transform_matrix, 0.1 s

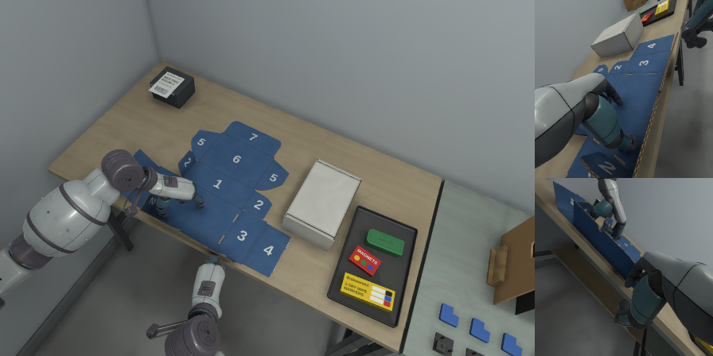R 503 -51 25, 29 -1 -96, 91 31 27, 17, tips 24 32 133, 26 84 135, 9 54 93. L 651 153 22, 0 0 -100, -69 72 0, 55, tips 21 -7 153, 21 -109 155, 8 -54 93. Base. Camera 284 -232 987, 52 18 -84, 45 -89 8
right matrix: -0.297 0.910 0.289 0.503 0.950 0.313 -0.007 -0.051 -0.097 0.273 -0.957 0.025; gripper: 0.017; thumb: 0.024 0.032 0.133; index: 0.026 0.084 0.135; middle: 0.009 0.054 0.093
left matrix: -0.724 -0.690 0.004 0.651 -0.690 0.724 -0.002 0.153 -0.002 -0.004 -1.000 0.022; gripper: 0.055; thumb: 0.021 -0.007 0.153; index: 0.021 -0.109 0.155; middle: 0.008 -0.054 0.093
base: 0.000 0.000 0.000

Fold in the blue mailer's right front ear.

right matrix: -0.297 0.910 0.288 0.535 0.950 0.313 -0.008 -0.050 -0.097 0.271 -0.958 0.032; index: 0.025 0.084 0.135; middle: 0.008 0.054 0.093
left matrix: -0.727 -0.687 0.010 0.650 -0.687 0.726 -0.011 0.154 0.001 -0.015 -1.000 0.003; gripper: 0.040; thumb: 0.021 -0.015 0.153; index: 0.022 -0.102 0.155; middle: 0.008 -0.054 0.091
